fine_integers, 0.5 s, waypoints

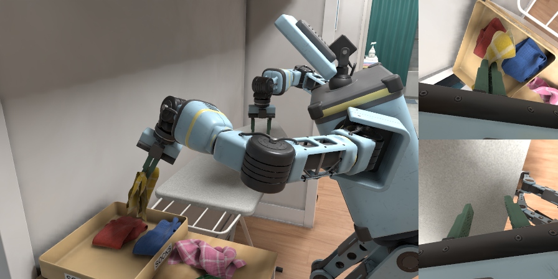R 391 -251 1011, 0 0 -100, -97 -26 0, 55. L 614 377 1064, 46 10 -88, -86 -18 -47, 3. Base. Camera 179 1155 1466, 29 -90 -33, -95 -30 -1
39066,-25069,101141,-24899,19094,1,5472,61427,37655,106429,-21137,17248,-4266,268,0,0,0

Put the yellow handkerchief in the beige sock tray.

39067,-25060,101139,-24901,19096,1,5472,74487,51992,100777,-16892,19003,-6391,0,0,-24,-1
